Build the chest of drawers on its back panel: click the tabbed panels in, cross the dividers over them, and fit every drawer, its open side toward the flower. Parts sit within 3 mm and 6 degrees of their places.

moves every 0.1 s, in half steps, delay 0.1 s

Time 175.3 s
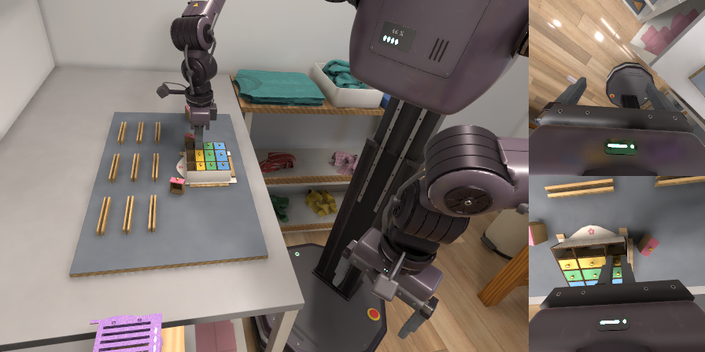C538 R471623434500600500478500597014e484513495 L560612317500600500426500567110e626519296

R501472499500498500500
R501466487500488500500
R500468476500476500511
R494478452500454500500
R491492428500434500500
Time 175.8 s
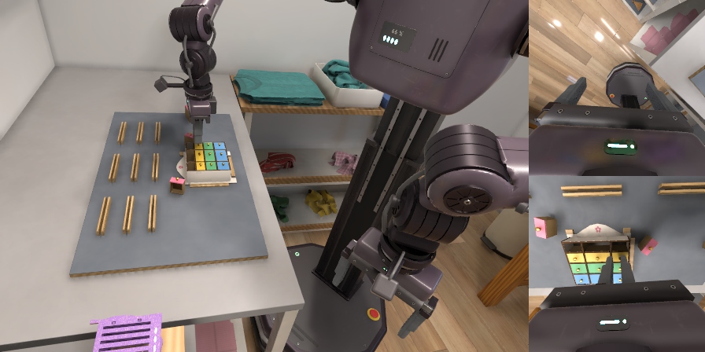C538 R470617430500600500464500593013e482513493 L560612317500600500426500567110e626519296

R487500409500418500500e444508416
R487502403500406500500e447504403
R484500403500408500500e456504402
R491504414500418500500e466502409
R495504434499436501500e479504428
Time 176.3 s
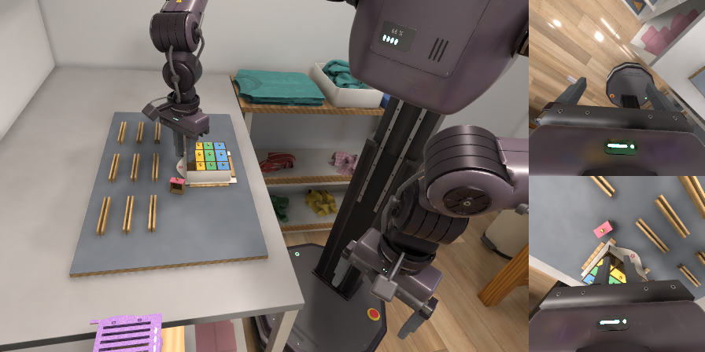C538 R466617407501600500411500545024e471514473 L559612317500600500426500567110e626519296

R496500456499456501500
R499500480500478500500
hold
R501498499
R503498500
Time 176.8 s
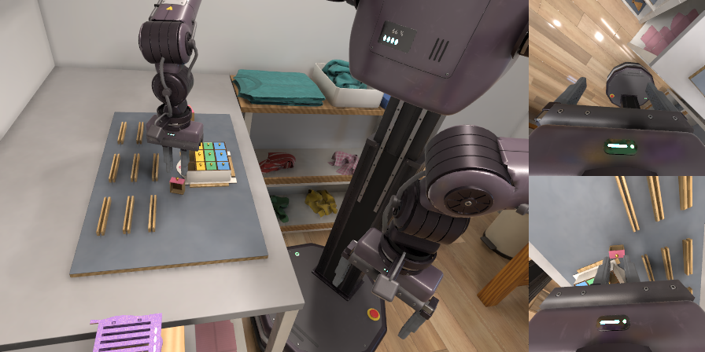C538 R465618397500600501401500510024e468514462 L560612317500600500426500567110e626519296

hold
hold
hold
R501510501
R501522501
R501526501
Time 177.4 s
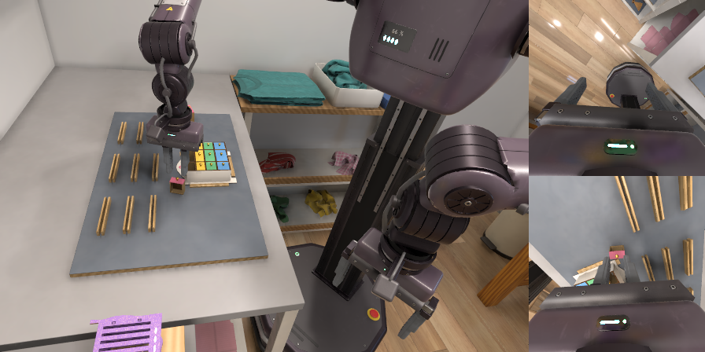C538 R465619396500600500401500510024e468515462 L560612317500600500426500567110e626519296

R501522501500498500476
R501514501
hold
hold
hold
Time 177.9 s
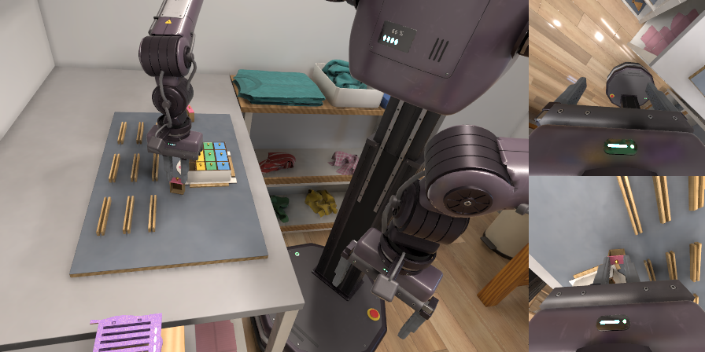C538 R465624396500600501400500509024e468517460 L560612317500600500426500567110e626519296

hold
hold
hold
hold
R501476501
R503450500
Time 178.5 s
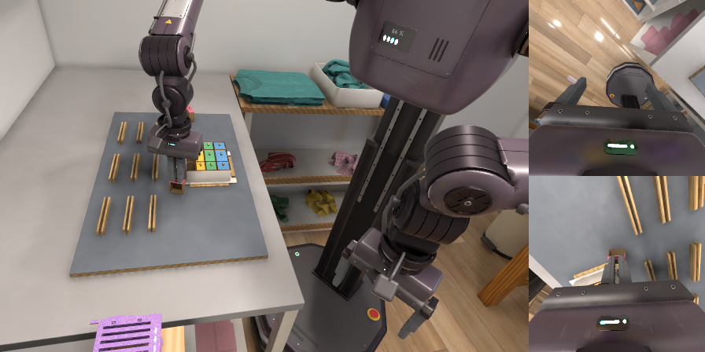C538 R465623396500600501400500509006e468517460 L560612317500600500426500567110e626519296

R503430500
R503424503500502500500
R505448507500512500500
R505478510500524500500
R508494518500546500500
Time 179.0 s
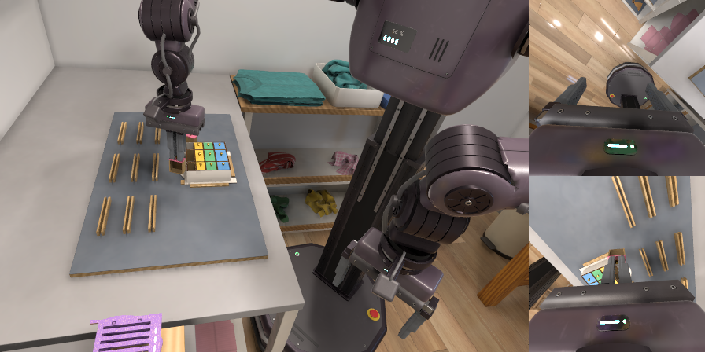C538 R465608397500600500401500516006e469512465 L560612317500600500426500567110e626519296

R513500528500566500500
R518500537500582500500e507496528
R518498540500592500500
R518500537500592500500
R518504534500584500500
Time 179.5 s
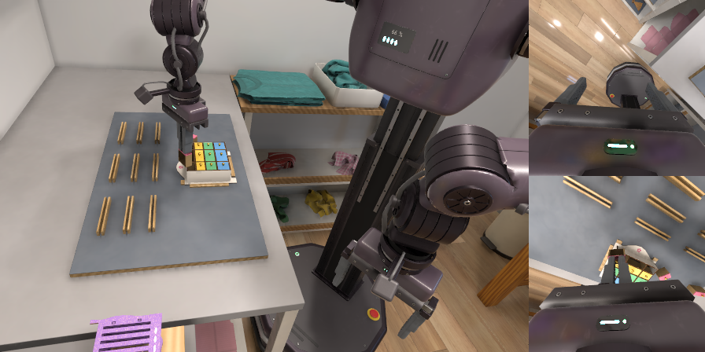C538 R469608407500600500444500583006e472512476 L560612317500600500426500567110e626519296

R513510525501564501500
R509514516500542500500
R505512507500520500500
R503510503500506500500
hold
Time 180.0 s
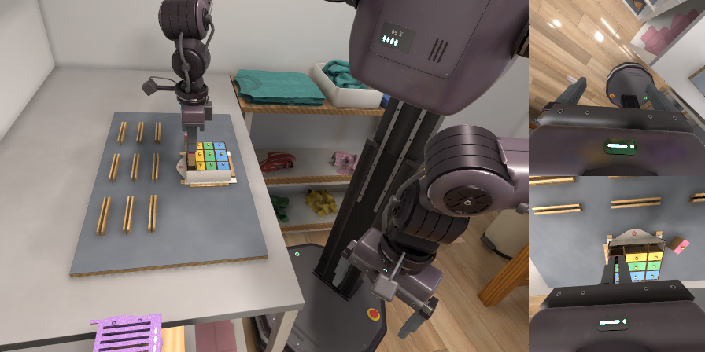C538 R471611410500600500476500597006e474513479 L560612317500600500426500567110e626519296

R501500501
hold
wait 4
R503504500
R503510500
R504520501
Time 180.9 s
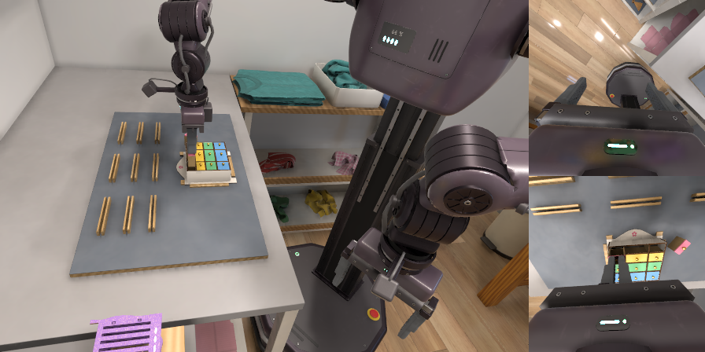C538 R471612411500600500476500597006e474514478 L560612317500600500426500567110e626519296

R504528501
R501518501
R501506501
hold
hold
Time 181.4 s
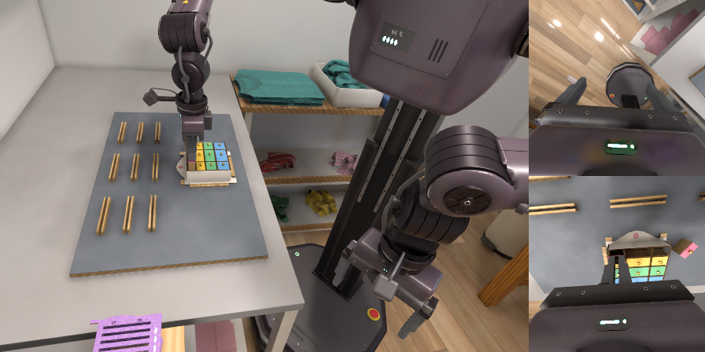C538 R471617411500600500476500597006e473515477 L560612317500600500426500567110e626519296

R503514500
R503530500
R501532501
R501526501500500500510
R503512500500500500507
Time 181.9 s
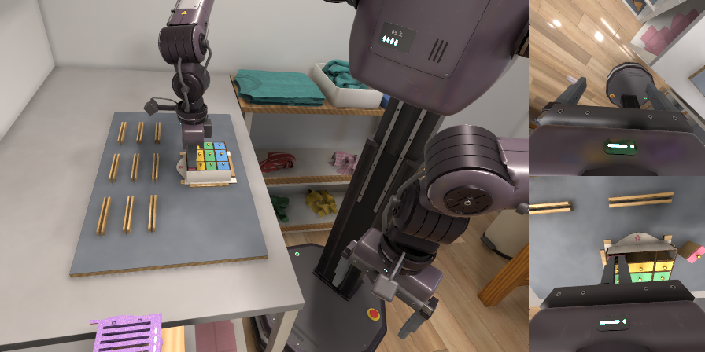C538 R471623411500600500476500597006e472517475 L560612317500600500426500567110e626519296

hold
hold
hold
hold
hold
hold
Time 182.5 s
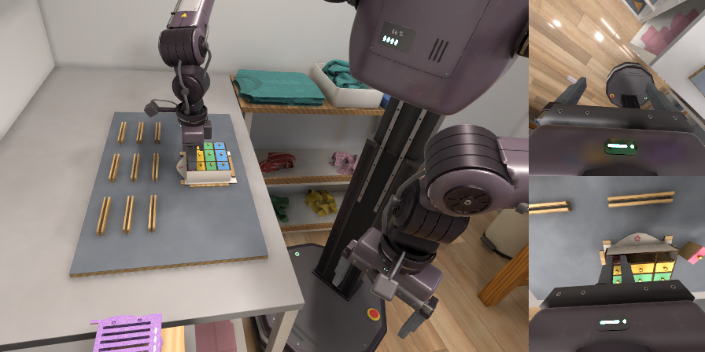C538 R471623411500600500476500597013e472517475 L560612317500600500426500567110e626519296

R503488500
R501472501
R499464513
R498466533499498501511
R490480563499494501500
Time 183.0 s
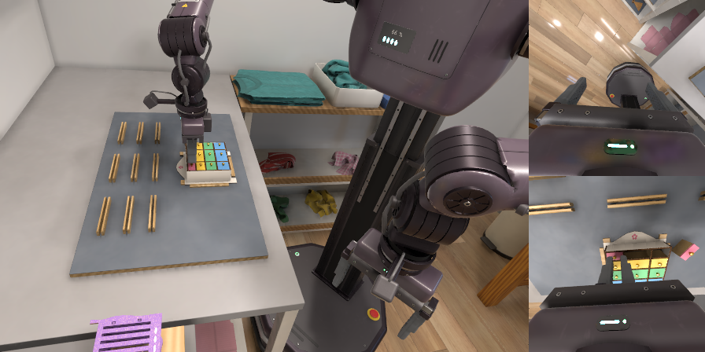C538 R470618413500600500476500597013e473515478 L560612317500600500426500567110e626519296

R483494592500492500500
R477498613501492499500
R474498626500490500500
R474498629500488500500
R475500630501488501500e572488564
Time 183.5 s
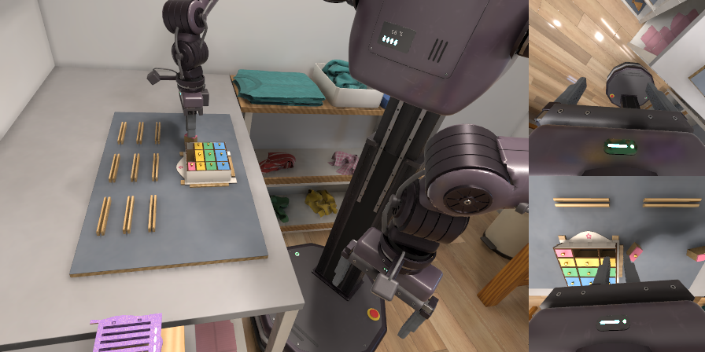C538 R464616442500600500468500595024e488511499 L560612317500600500426500567110e626519296

R474500629501488501500e570490554
R475500628500490500500e561488540
R476502623500490500500e546486527
R478504612500490500500e531486517
R482504586501492501500e520494510
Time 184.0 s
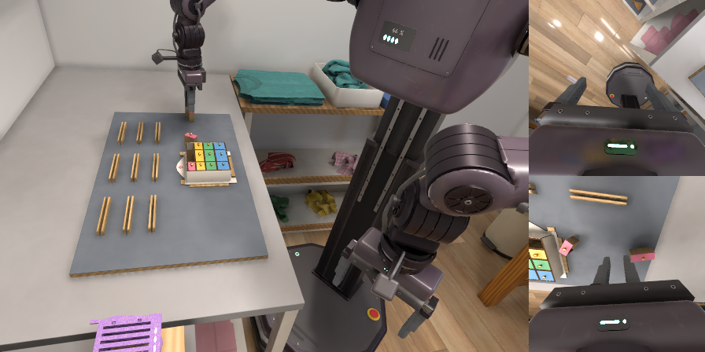C538 R456617480500600499457501590024e508506514 L560612317500600500426500567110e626518296

R489504560501494501500e512500505
R496500529e500496500
R501498508e500498500
Re494498498
hold
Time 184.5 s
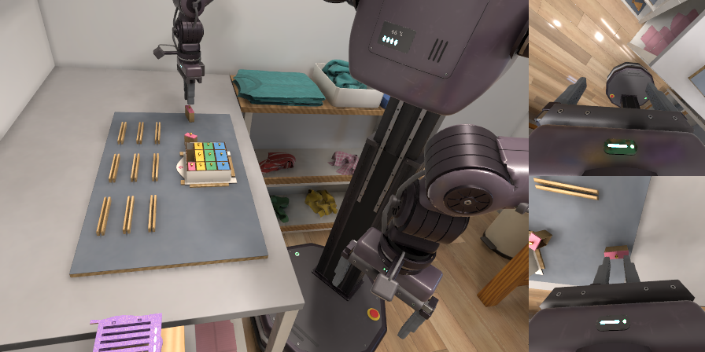C538 R455618488500600500455500589024e510506515 L560612317500600500426500567110e626519296

hold
hold
hold
R503508500
R503518500
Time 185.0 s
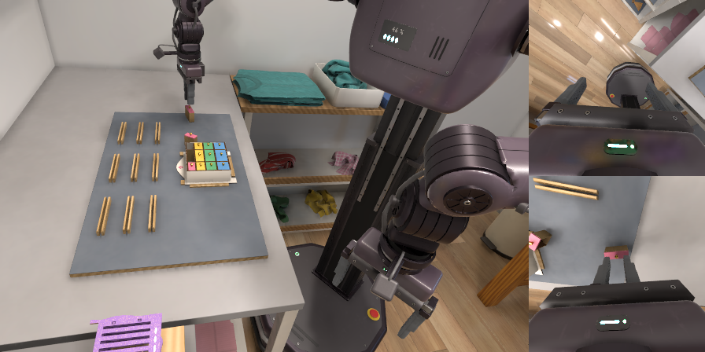C538 R454619488500600500455500589024e509506514 L560612317500600500426500567110e626518296

R503522500
R503522500500500500476
R501514501
R503504500
hold
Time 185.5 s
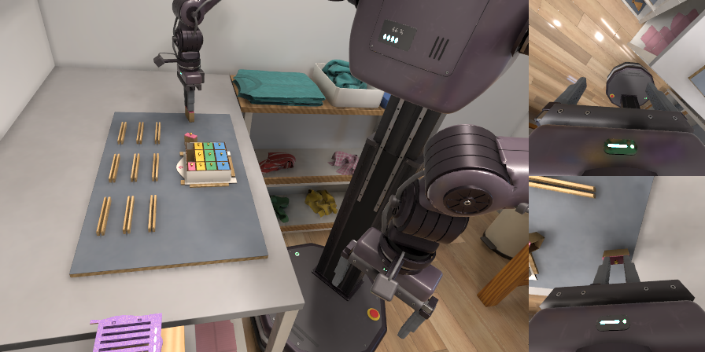C538 R454624488500600500455500589024e506506513 L559612317500600500426500567110e626518297

R503498500
hold
hold
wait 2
R503474500e515502508
R503450500
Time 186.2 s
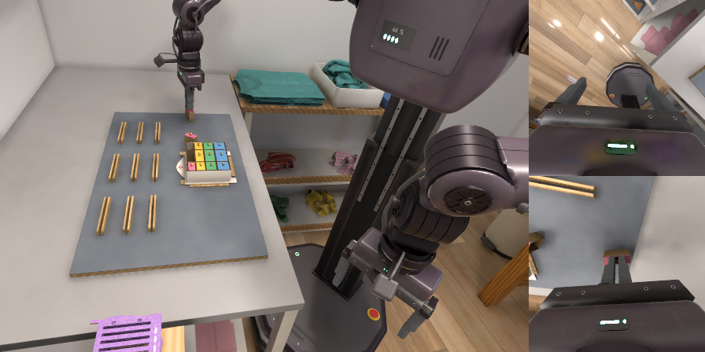C538 R454623488500600500455500589006e508506514 L560612317500600500426500567110e626519296

R504430501
R506424500500502500500
R504448493500512500500
R506478484500524500500
R507494468500544500500e497516500
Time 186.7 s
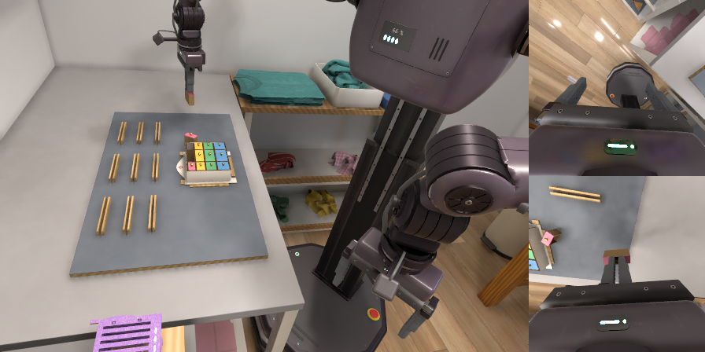C538 R455607487499600500461500592006e514504516 L560612317500600500426500567110e626519296

R510500455500566500500e491524498
R514500443500584500500
R517498435500594500500
R517498432500598500500
R517498432500600500500e469520486 Le496500502
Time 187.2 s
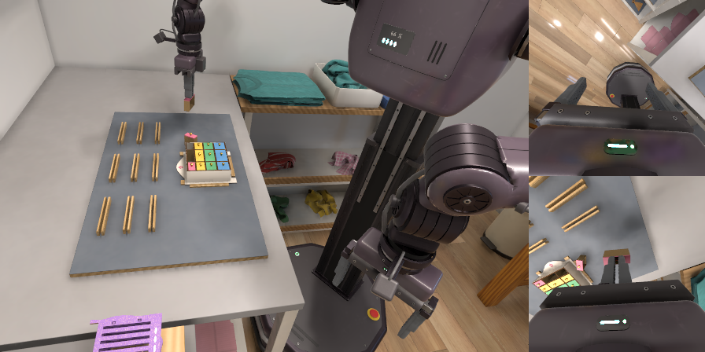C538 R458607472500600501533500595006e509509514 L560612317500600500426500567110e626519296

R517498432500600500500e468520485
R516498434500600500500e462512480
R517500435499600499500e459512474
R517498432500600500500
R517498432500600500500
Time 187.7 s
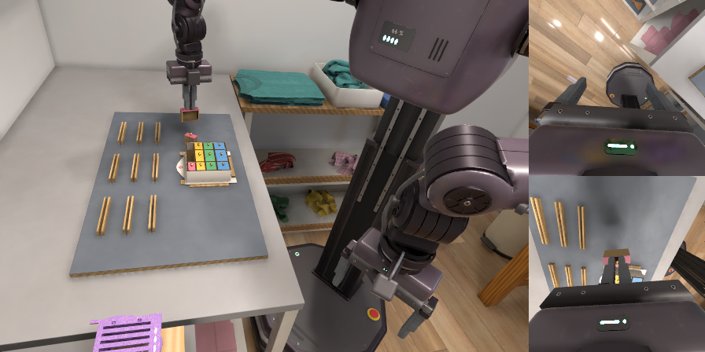C538 R461608453500600500596500528006e499512509 L560612317500600500426500567110e626519297

R516498434500600500500
R517498432500600500500
R517498432500600500500
R516498434499600501500
R516498437499596501500
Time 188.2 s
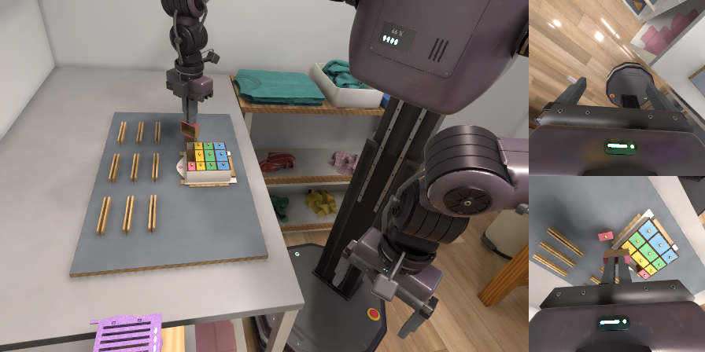C538 R465608434500600501578500437006e487512498 L560612317500600500426500567110e626519297

R515502444499584499500
R513508455499568499500
R510512471500546500500
R505512486500524500500
R504510496500510500500
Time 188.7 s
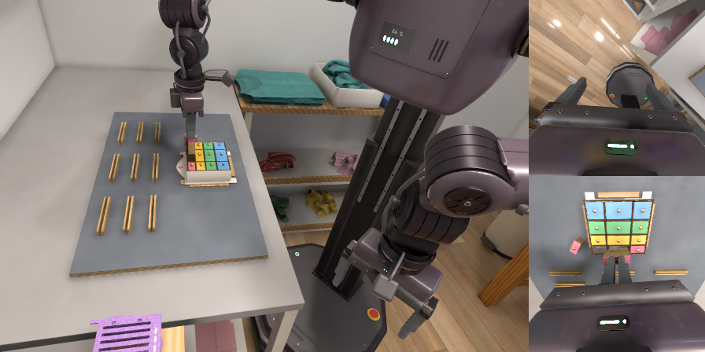C538 R468609422501600500527500404006e480512489 L560612317500600500426500567110e626519297

R503506500
R501500501499500501500
R501498501
hold
hold
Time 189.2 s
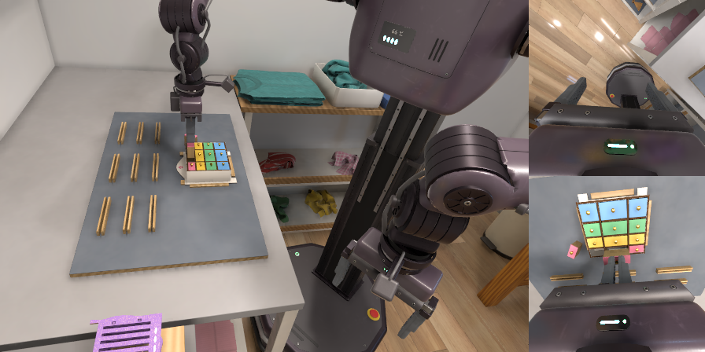C538 R468611422500600500523500403006e479512489 L560612317500600500426500567110e626519297

hold
R503504500
R503510500
R504520501
R504528501e488500484
R501520501e489496485
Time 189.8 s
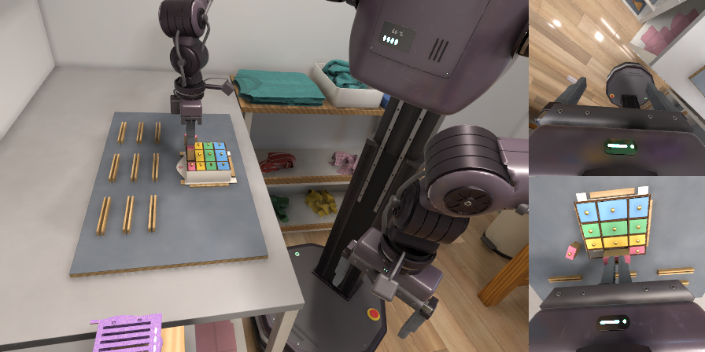C538 R468615422501600500523500403006e478512487 L560612317500600500426500567110e626519297

Re494496492
hold
hold
R503514500
R503530500
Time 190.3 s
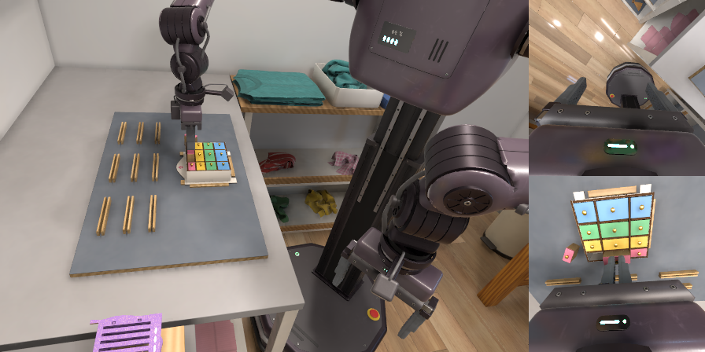C538 R468617422500600500523500403006e478512486 L560612317500600500426500567110e626519297

R503532500
R501526501500502500510
R503512503500500500507
hold
hold
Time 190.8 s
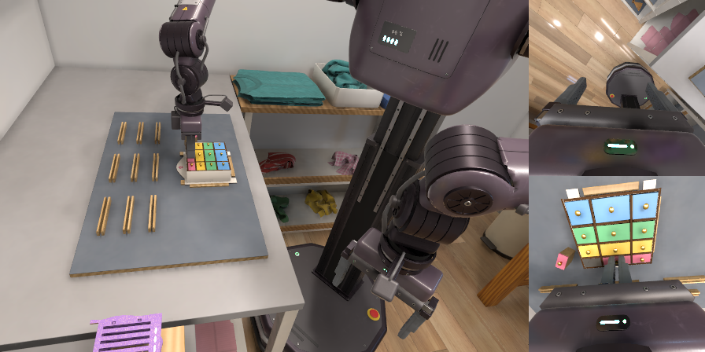C538 R468623422501600500523500403009e476513483 L560612317500600500426500567110e626519297

hold
hold
hold
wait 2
R501486501
R501472501
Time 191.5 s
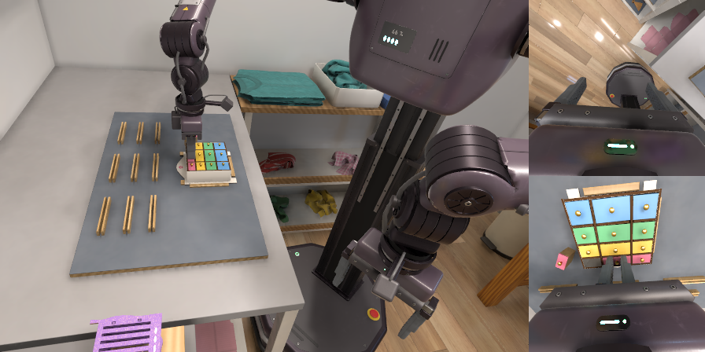C538 R468623422501600500523500403013e476513484 L560612317500600500426500567110e626519297

R501464508500490500500
R500468524500476500511
R493480544499454501500
R490492563500434500500
R488502577501420501500
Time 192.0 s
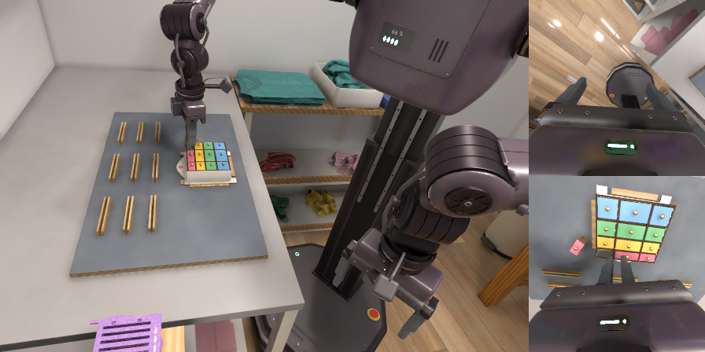C538 R467616429500600500548499412013e481512492 L560612317500600500426500567110e626519297

R486506582501414501500
R487504569500426500500
R492504551500444500500
R496502529501466501500
R501500511501486501500
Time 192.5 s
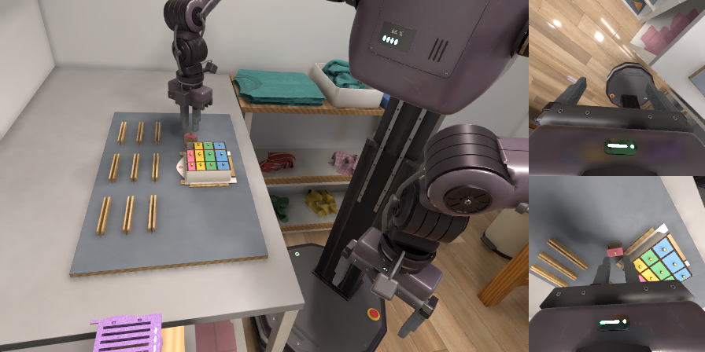C538 R463618447500600500591500459024e493512504 L560612317500600500426500567110e626519297

R500498503500496500500
R501498501
hold
hold
hold
R506510500
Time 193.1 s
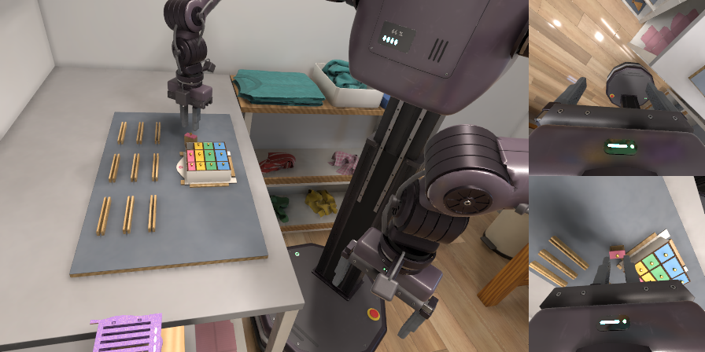C538 R463618448500600500593500463024e494512504 L560612317500600500426500567110e626519297

R506520500
R503524500
R503522500499500501476
R503514503
hold
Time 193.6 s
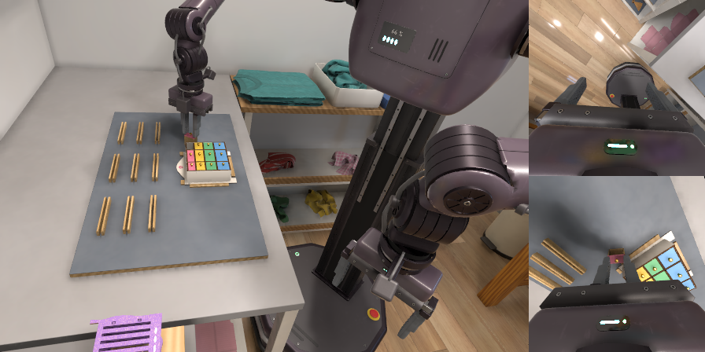C538 R463624448500600500593500463024e492512503 L559612317500600500426500567110e626519297

R503498500
hold
hold
hold
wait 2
R503476500
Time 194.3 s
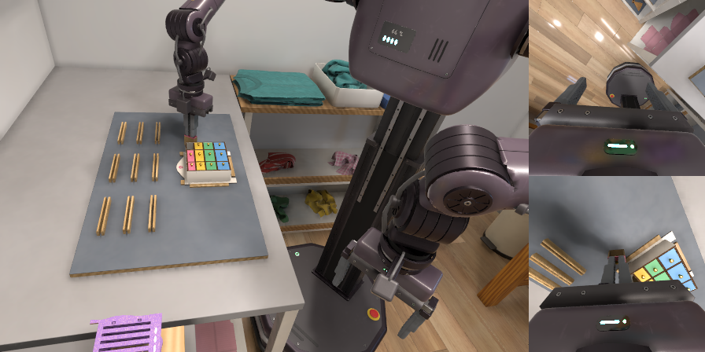C538 R463624448500600500593500463006e492512503 L560612317500600500426500567110e626519297

R503450500
R504430501e525502520
R503422500501498499500e522510517
R503446497501488499500e506504505
R502478494500476500500e496498496
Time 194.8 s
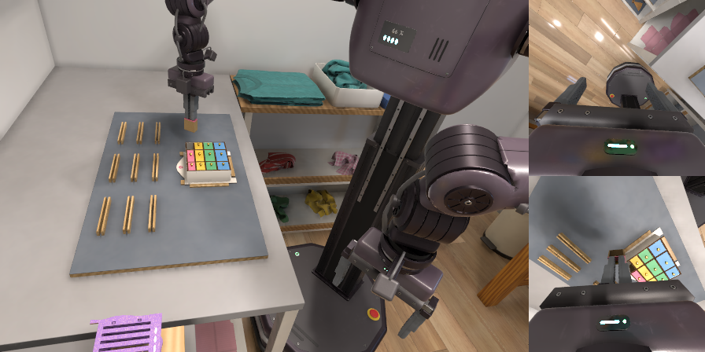C538 R464608448500600500594500466006e498512507 L560612317500600500426500567110e626519297

R504496490500454500500e490496494
R503498484500434500500e484496488
R504498480500418500500e481500483
R507498477500406500500
R507498477499402501500
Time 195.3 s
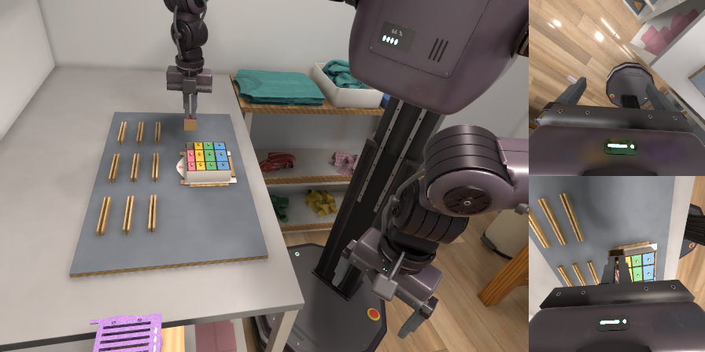C538 R464607444500600500597500523006e495512506 L559612317500600500426500567110e626519297

R507500477499402501500
R507498477499400501500
R507498477500400500500
R506498476500402500500
R506500478500406500500
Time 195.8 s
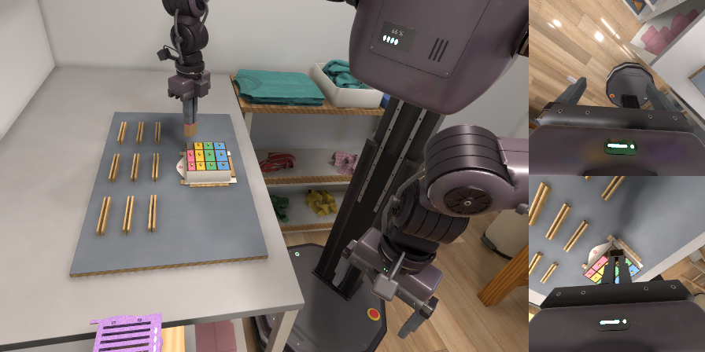C538 R465607436501600500528500596006e489511500 L560612317500600500426500567110e626519297

R506504481499422501500
R505508486499440501500
R504512493500462500500
R503514497500480500500
R503510500
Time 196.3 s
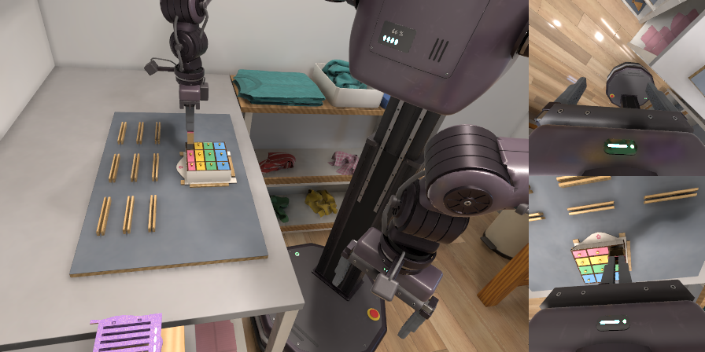C538 R466610433501600500480500598006e487511498 L560612317500600500426500567110e626519297

R503504500
hold
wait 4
R501500501500498500500
R501502501
R501504501
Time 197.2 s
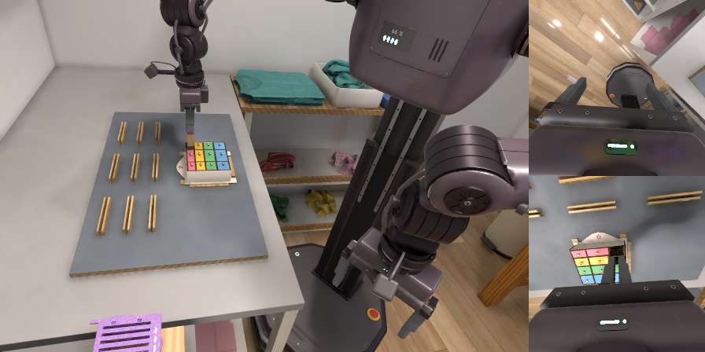C538 R465611433501600500477501597006e486511497 L560612317500600500426500567110e626519297

R501506501
R503518500
R503526500
R501518501
hold
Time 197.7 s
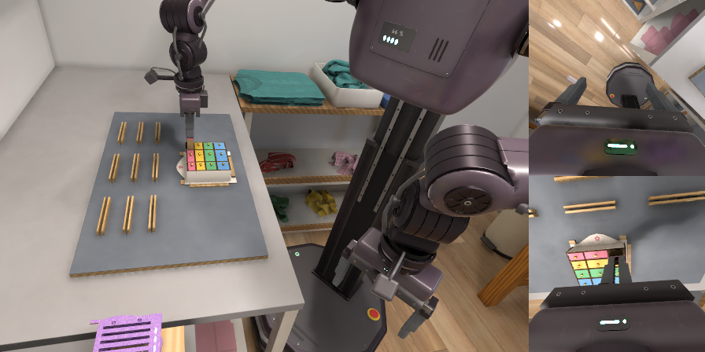C538 R465615433500600500477501597006e485512496 L560612317500600500426500567110e626519297

hold
hold
R503514500
R504528498
R503532500
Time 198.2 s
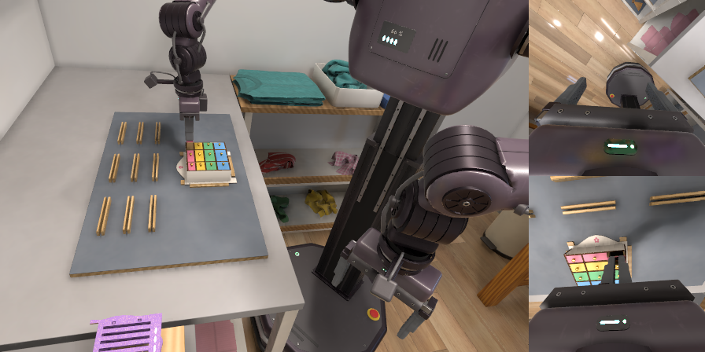C538 R465619433501600500477500597006e483512494 L560612317500600500426500567110e626519297

R503532500500500500510
R506532500500500500507
R500510500
hold
hold
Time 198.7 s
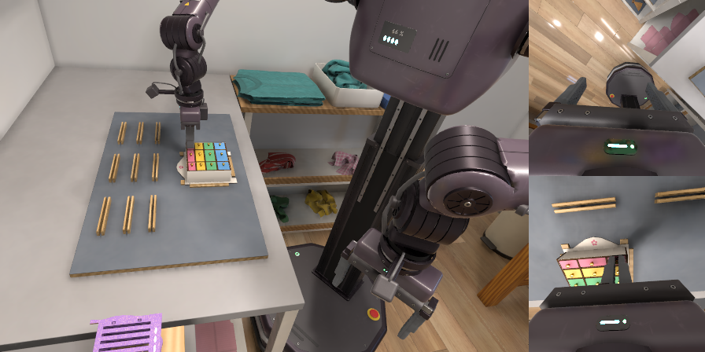C538 R466623433501600500477500597006e482513493 L559612317500600500426500567110e626519297

hold
hold
hold
hold
R500488503
R502470504500500500540
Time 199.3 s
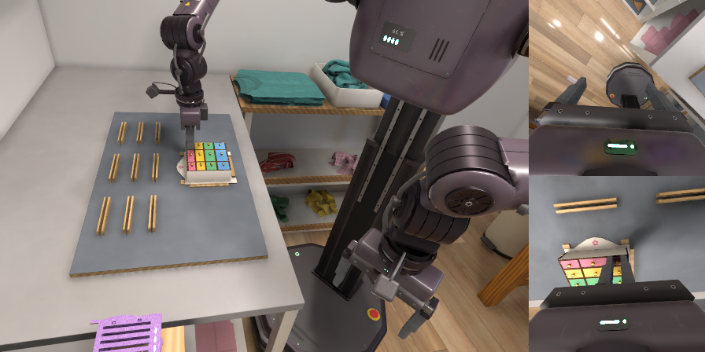C538 R466623433501600500477500597013e482513493 L560612317500600500426500567110e626519297

R508438512500500500540
R517412526500500500540
R531402552500500500540
R543406575500500500540
R549432583500500500540e595466565
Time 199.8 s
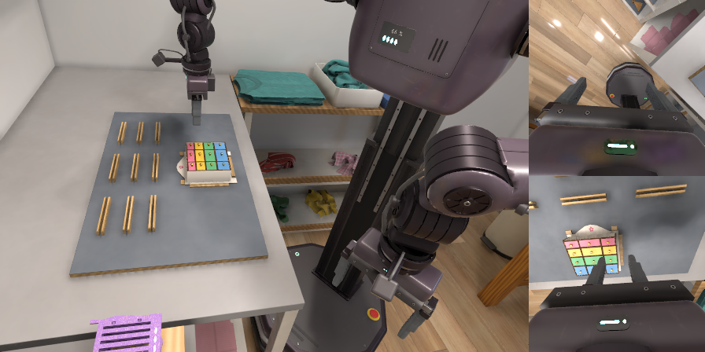C538 R471601444500600499477501597055e499508508 L560612317500600500426500567110e626519297

R547458579500500500540e586448544
R535480560503500500540e561450528
R521492537e533470511
R509498516500500500500
hold
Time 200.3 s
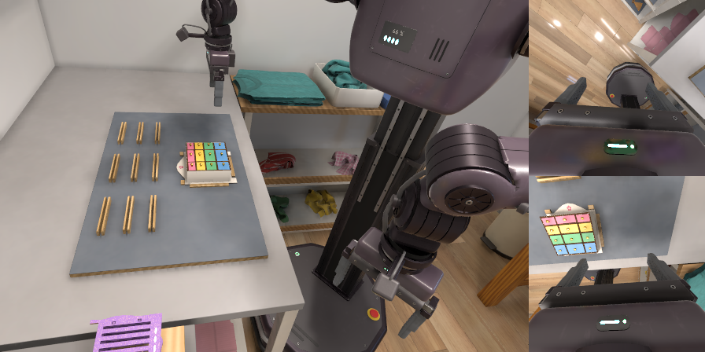C538 R479595457500600500477500597110e514498516 L560612317500600500426500567110e626519297

hold
hold
hold
hold
hold
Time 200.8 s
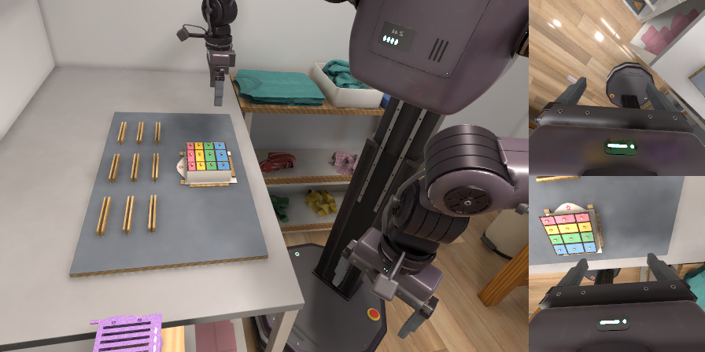C538 R479595458500600500477500597110e515498516 L560612317500600500426500567110e626519297

hold
hold
hold
hold
hold
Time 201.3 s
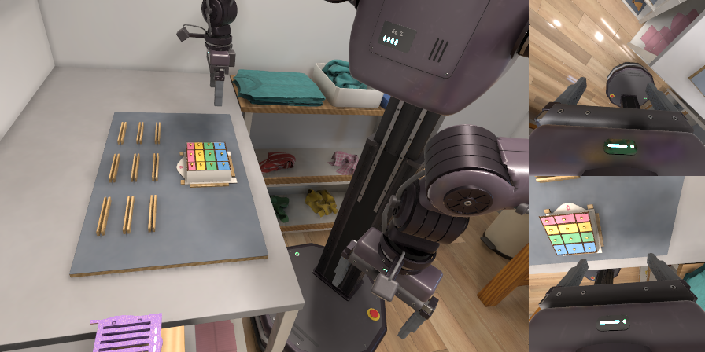C538 R479595457500600500477500597110e515498516 L560612317500600500426500567110e626519297

done
